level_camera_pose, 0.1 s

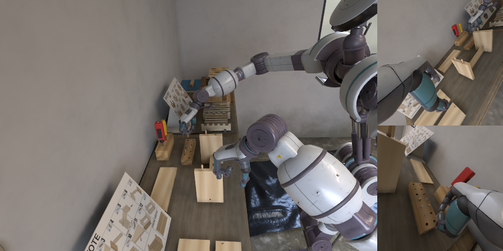R -84 787 1277, -12 99 -10, -77 -16 -62, 0, tips 24 45 133, 27 68 135, 9 55 81. L 87 568 621, 0 100 0, 84 0 -55, 41, tips 22 -16 154, 22 -100 155, 9 -54 93. Base. Camera 1704, -5 49 87, 100 9 0
R479697569488599490423484438000t500500500i500500500m500500500 L522642405500600500584500445041t500500500i500500500m500500500 B500500500

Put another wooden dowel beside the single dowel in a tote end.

R484688563489599489427484433000t501503499i501496498
